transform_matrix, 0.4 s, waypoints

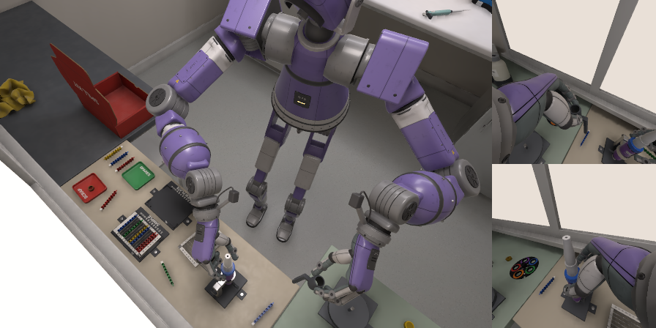R 576 24 963, 4 61 -79, 100 -7 -1, 26, tips 15 18 124, 15 75 126, 7 44 74, -10 40 66. L 540 224 1078, 36 -55 -75, -84 -54 0, 20, tips 15 -29 124, 21 -65 125, 4 -65 126, -12 -60 122. Base. Camera 751 128 1737, -51 -22 -83, -45 89 4
right matrix: 0.058 0.998 0.037 0.576 0.786 -0.068 0.615 0.024 0.616 -0.006 -0.788 0.963; gripper: 0.026; thumb: 0.015 0.018 0.124; index: 0.015 0.075 0.126; middle: 0.007 0.044 0.074; ring: -0.010 0.040 0.066
left matrix: 0.403 -0.843 0.357 0.540 -0.636 -0.539 -0.553 0.224 0.658 -0.004 -0.753 1.078; gripper: 0.020; thumb: 0.015 -0.029 0.124; index: 0.021 -0.065 0.125; middle: 0.004 -0.065 0.126; ring: -0.012 -0.060 0.122
base: 0.000 0.000 0.000

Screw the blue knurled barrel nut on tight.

right matrix: -0.328 0.906 -0.269 0.579 0.710 0.424 0.563 0.022 0.624 -0.006 -0.782 0.966; ring: -0.010 0.040 0.065
left matrix: 0.403 -0.842 0.358 0.540 -0.636 -0.539 -0.553 0.224 0.658 -0.005 -0.753 1.078; gripper: 0.005; thumb: 0.016 -0.039 0.122; index: 0.021 -0.057 0.123; middle: 0.004 -0.062 0.124
